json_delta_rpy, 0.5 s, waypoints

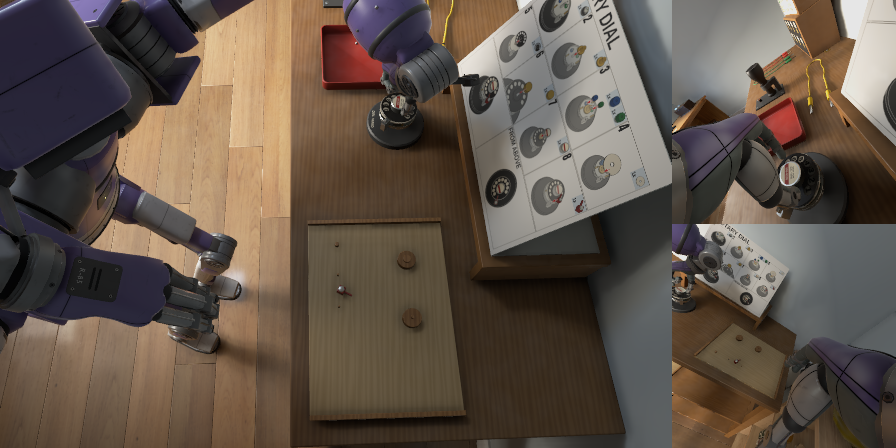R 311 -182 1202, 0 0 -100, 97 25 0, 96, tips 15 -12 123, 21 106 124, 4 106 125, -13 107 122. L 488 372 954, -1 0 -100, 49 -87 0, 27, tips 15 -18 124, 15 -76 125, 6 -44 75, -10 -40 67. Base. Camera 531 -255 1732, -10 39 -92, 95 30 2

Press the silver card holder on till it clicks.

{"right": {"position": {"x": 0.2, "y": -0.4, "z": 0.0}, "thumb": {"thumb_x": -0.1, "thumb_y": 0.0, "thumb_z": 0.0}}, "left": {"position": {"x": -0.2, "y": 0.1, "z": -10.8}, "grip": 0.13, "thumb": {"thumb_x": 0.4, "thumb_y": -6.8, "thumb_z": -1.5}, "index": {"index_x": 0.6, "index_y": 8.1, "index_z": -1.1}, "middle": {"middle_x": 0.0, "middle_y": 0.0, "middle_z": -2.4}, "ring": {"ring_x": 0.0, "ring_y": 0.0, "ring_z": -2.4}}, "base": {"forward": -0.1, "left": 0.1, "turn_left": 0.0}}
